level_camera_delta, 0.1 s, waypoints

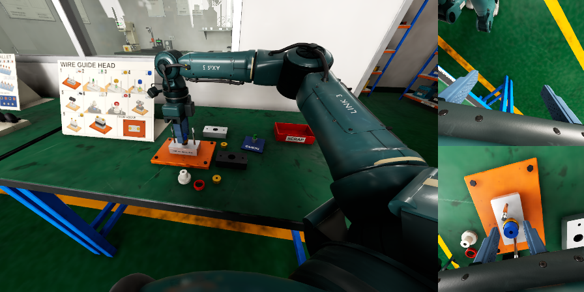R -119 266 412, 0 100 0, 15 0 99, 42. L -452 105 -61, 0 100 0, -88 0 -47, 110. Base. Head -28 37. Camera 345, 0 60 80, 100 0 0

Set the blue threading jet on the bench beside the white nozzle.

R500500500499500500459 B500500500 E501500
